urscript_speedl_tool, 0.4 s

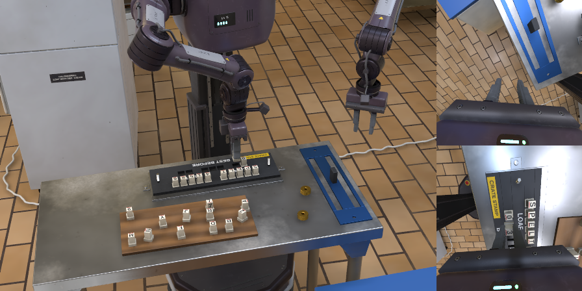R 7 1054 1542, -1 100 0, 19 0 -98, 15. L 389 999 1564, 0 100 0, -92 0 38, 34. Base. Camera 1118, -2 55 83, 100 4 0

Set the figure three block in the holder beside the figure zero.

speedl(in_tool([0.000, -0.001, 0.028, 0.00, 0.00, 0.00]), a=5) # right
rq_move(255) # right
speedl(in_tool([0.000, 0.000, 0.000, 0.00, 0.00, 0.00]), a=5) # left
rq_move(176) # left
set_base([0.000, 0.000, 0.000])
